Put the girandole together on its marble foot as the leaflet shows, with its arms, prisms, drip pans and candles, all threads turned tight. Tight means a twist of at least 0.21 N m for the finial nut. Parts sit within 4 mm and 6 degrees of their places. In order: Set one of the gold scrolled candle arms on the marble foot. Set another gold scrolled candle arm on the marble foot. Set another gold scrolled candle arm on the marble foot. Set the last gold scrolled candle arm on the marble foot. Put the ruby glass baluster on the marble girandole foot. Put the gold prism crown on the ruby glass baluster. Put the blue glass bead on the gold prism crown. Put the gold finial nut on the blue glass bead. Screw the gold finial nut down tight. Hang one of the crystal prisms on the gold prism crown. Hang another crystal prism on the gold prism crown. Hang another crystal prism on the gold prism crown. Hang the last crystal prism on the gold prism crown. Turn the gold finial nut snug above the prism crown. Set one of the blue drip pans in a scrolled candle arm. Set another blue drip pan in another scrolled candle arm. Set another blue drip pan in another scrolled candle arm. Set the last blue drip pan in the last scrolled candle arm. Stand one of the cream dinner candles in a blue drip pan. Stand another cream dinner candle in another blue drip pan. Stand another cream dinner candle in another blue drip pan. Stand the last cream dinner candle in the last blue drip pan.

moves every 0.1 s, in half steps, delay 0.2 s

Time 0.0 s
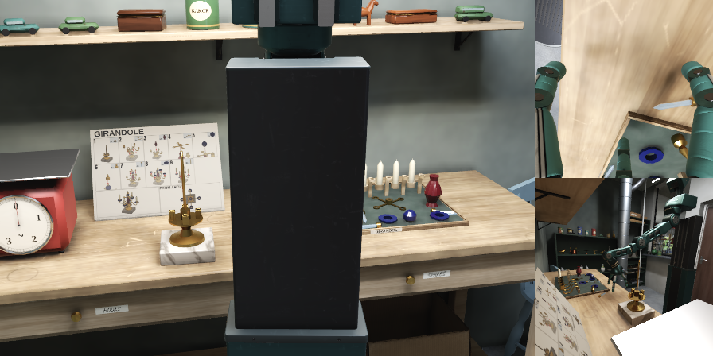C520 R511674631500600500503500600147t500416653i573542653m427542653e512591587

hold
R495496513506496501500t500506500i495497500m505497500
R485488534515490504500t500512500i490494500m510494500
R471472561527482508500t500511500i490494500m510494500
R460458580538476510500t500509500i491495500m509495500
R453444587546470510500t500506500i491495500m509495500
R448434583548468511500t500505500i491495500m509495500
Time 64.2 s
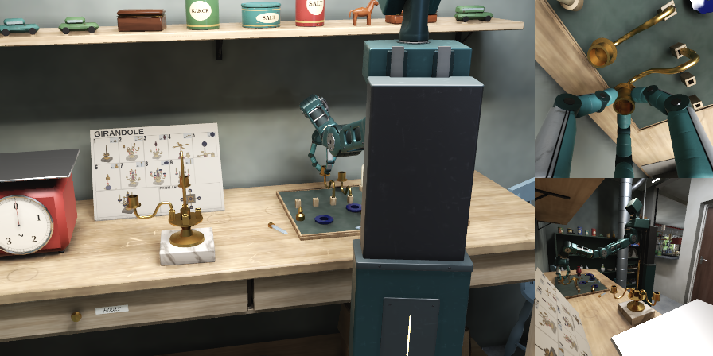C520 R550662727500600505424503436020t500482651i516509652m484509651e556616651

hold
R500498500
hold
hold
R478490507508506509500
R452478515516512520500
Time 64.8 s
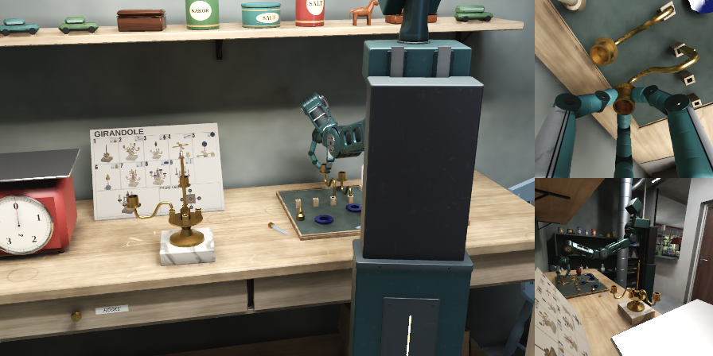C520 R550661727500600506424504436020t500483651i516509652m484509651e556617650

R424462523523518530500
R406450525527524540500
R395440523529528546500
R392438519526528550500
R394432514521528553500
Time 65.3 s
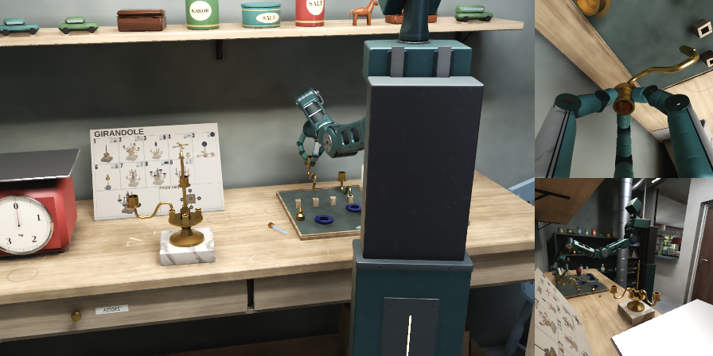C520 R532652733478594526415494448020t500482651i516509652m484509651e551616649

R399430508518528555500
R399428501515528555500
R401428497514528556500
R404426490509526557500
R409426484503524558500
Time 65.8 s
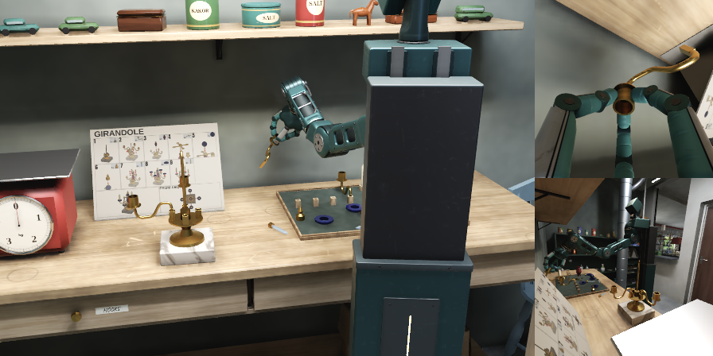C520 R506636736450572549413464465020t500482651i516509652m484509651e545615647

R412428477499524559500
R416432472497524560500
R419436465491522559500
R424442462488520557500
R428446457483520557500
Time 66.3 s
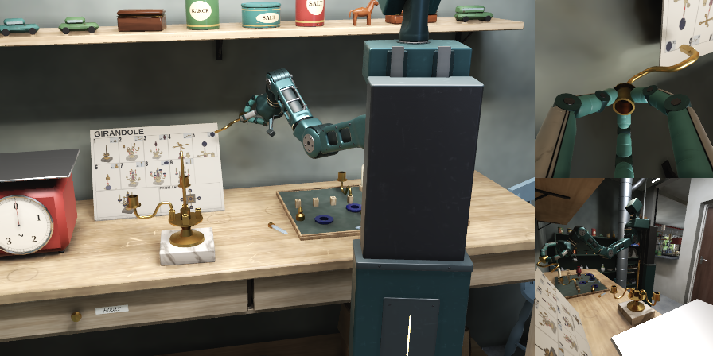C520 R479614731434536566441421484020t500482651i516509652m484509651e536615642

R433454454478520556500
R436458449474520554500
R439462445471518553500
R443468440467516551500
R448474436462516547500
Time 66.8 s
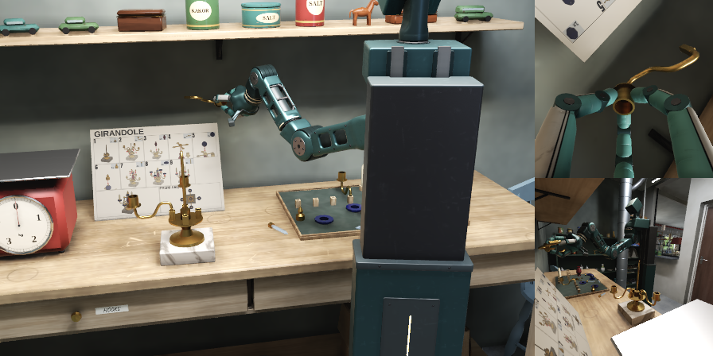C520 R462601720434517574481402505020t500482651i516509652m484509651e530614638

R449478431458514545500
R450484425456514542500
R452490421452512540500
R453496416450510536500
R457500408446508531500
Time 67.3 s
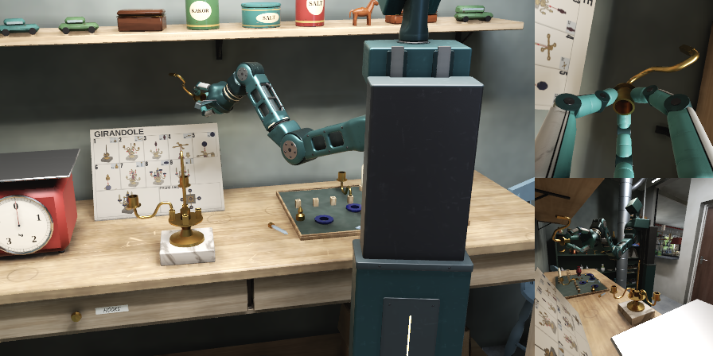C520 R448595703439516578526411538020t500482651i516509652m484509651e522615631

R458504403444508528500
R462506398444506524500
R465508391441504520500
R471512385438504515500
R474514380436502509500
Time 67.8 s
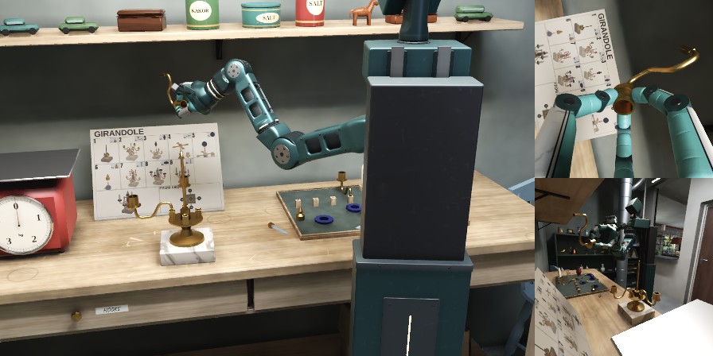C520 R436596678439536570551450570020t500482651i516509652m484509651e516615623

R482516373437500504500
R488518371438500498500
R497522370439500493500
R505522371442500489500
R515526372443500483500t500523488m530484480
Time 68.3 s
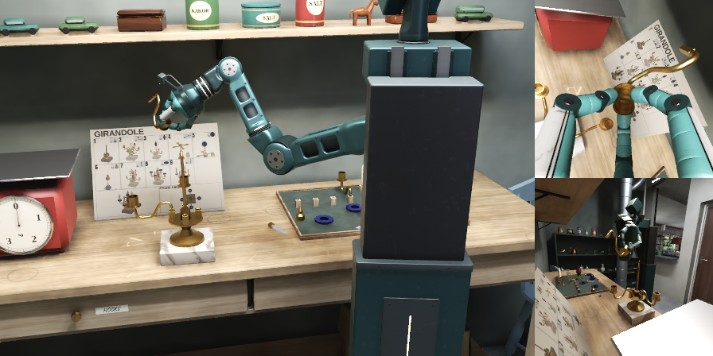C520 R430601645437564543555498584020t500483651i516509652m484510651e511616615

R524532375443500476500
R536540382447502468500
R544546390451506463500
R551556403455510458500
R554566420460514455500
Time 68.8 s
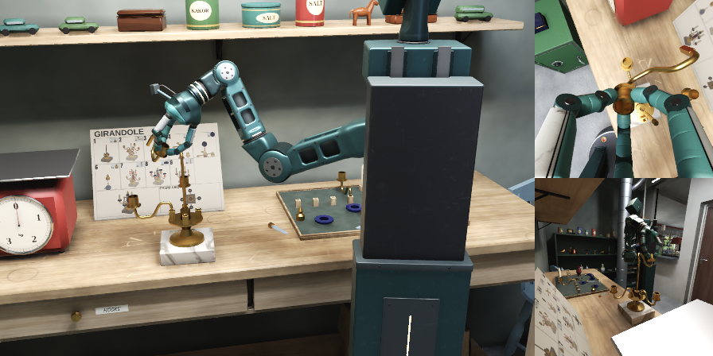C520 R434609610451587504559530575020t500482652i516509652m484509651e508618606

R550576452470518460500
R541582479482518466500
R525570495493512478500
R512550499498506489500t500523487i468482476m530484480
R503526501m530484480
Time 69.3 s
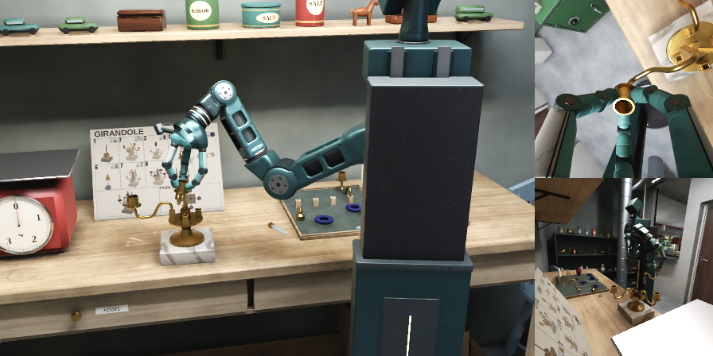C520 R448628592483596479578526556020t500482652i516509652m484509651e511628600

Rm530484480
Rm530484480
Rm530484480
Rm530484480
Rm530484480
R501502502m530484480
R502506503499500503500m530484480
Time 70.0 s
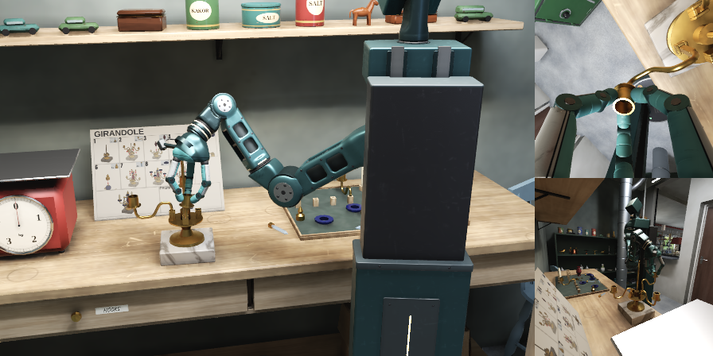C520 R449635592487597478581523554020t500482652i516509652m484509651e514631599

R502508503497502502500m530484480
R501506502m530484480
R502504499500500500500m530484480
R503504498m530484480
R502506496502500499500m530484479
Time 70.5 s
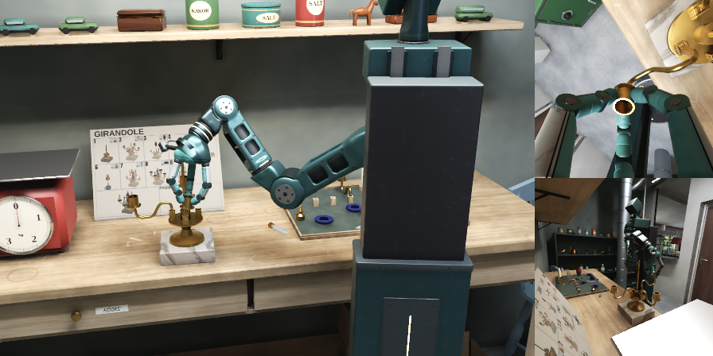C520 R450636592486596477581525553020t500482652i516509652m484509651e515633599

R499510496501500494500m530484479
R494514494502498489500m530484480
R488518493502498484500m530485480
R487520492500500483500m530485480
R488520493503500486500m530484479
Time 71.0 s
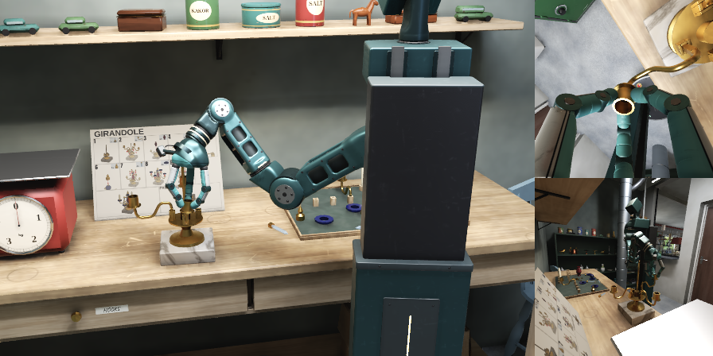C520 R449640591493597478582518554020t500482652i516509652m483510651e513632598

R492520496502500492500m530484479
R498522497499500496500m530484479
R501518497m530484479
R500510500m530484479
Rm530484479
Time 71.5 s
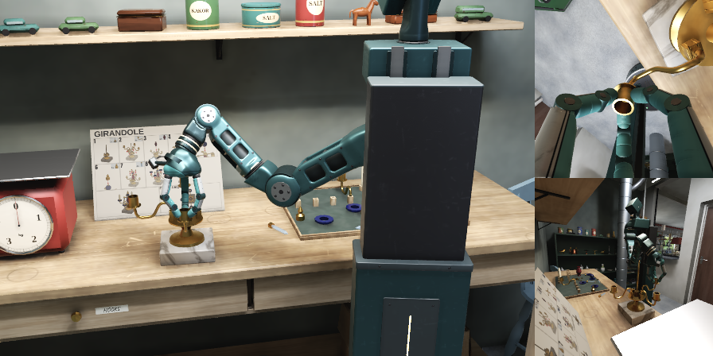C520 R447645590500598479583511554020t500482652i516509651m483510651e512630597

Ri469482477m530484479
Rm530484479
Rm530484479
Rm530484479
Rm530484479
Rm530484479
Rm530484479
Rm530484479
Rm530484479
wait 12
Ri470483478m530483479
Rt500513494i483491491m517491491
Rt500499500i499500500m501500500
Ri501500500m499500500
Rt500499500i501501500m499500500
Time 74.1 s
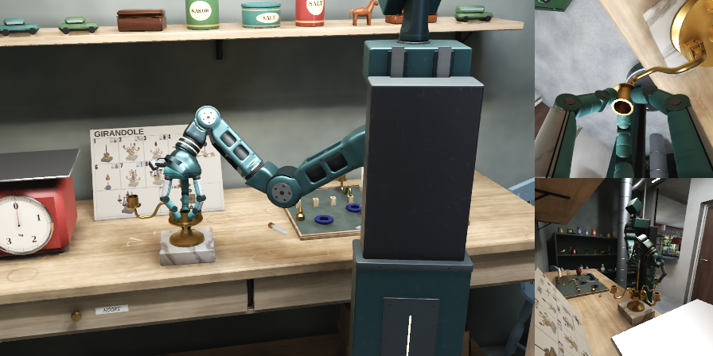C520 R447645590500598479583511554022t500481652i516509652m482510652e512631596

Rt500499499i501501499m499500499
Rt500498499i502501500m499501499
Rt500494500i505503501m496502500
Rm496503500
Ri504502501m498501501
hold
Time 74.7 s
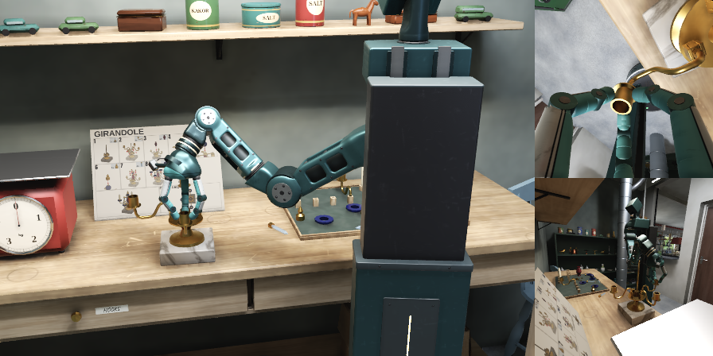C520 R447646590500598479583512554029t500477652i519511652m479512652e512631597

R500486500
R501462502
R506436513497500499500t500499500i502501500m499500500
R517418532494500499500
R530418562491500501500
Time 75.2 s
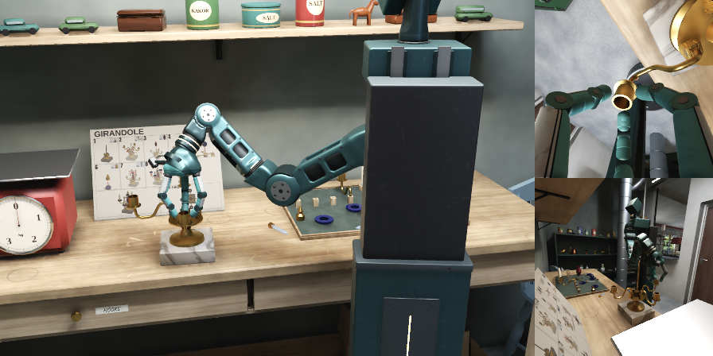C520 R447642591500598479583512554036t500473652i523513652m477513653e511629597

R544432594489500505500
R551452618491500511500
R550468631496502515500
R545484634501506516500
R543496632507510514500
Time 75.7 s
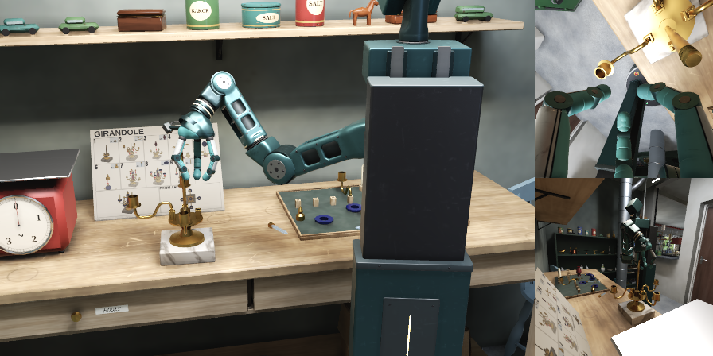C520 R456624609496596472583519553039t500472652i524514652m476514653e512620613

R547506630509514510500
R550512628513516508500
R556518629514518507500
R562520624515518504500
R569522620514518503500
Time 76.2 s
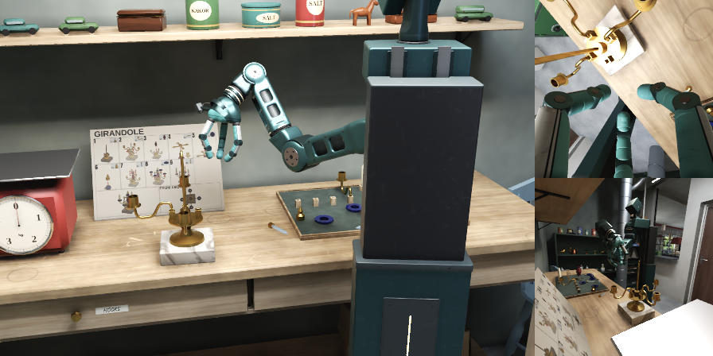C520 R468623644482596479585526546039t500472652i524514652m476514653e526619631

R573522615516518502500
R578522612516520502500
R584522607514520500500
R591522603516518499500
R596522597515518497500
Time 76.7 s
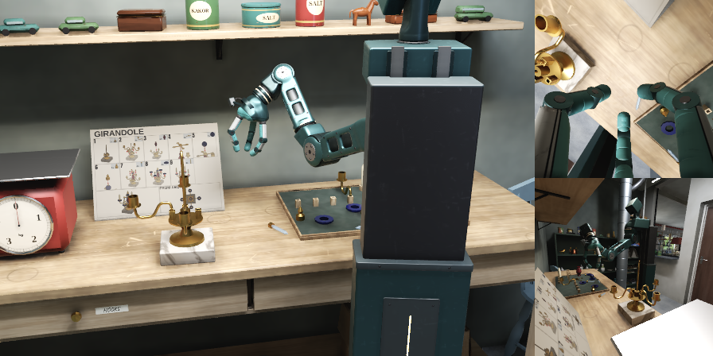C520 R486629676477597495591524535039t500472652i524514652m476514653e541620642

R602522590515518497500
R606524585514518495500
R611526579514518495500
R615526574513518494500
R618526568513516494500
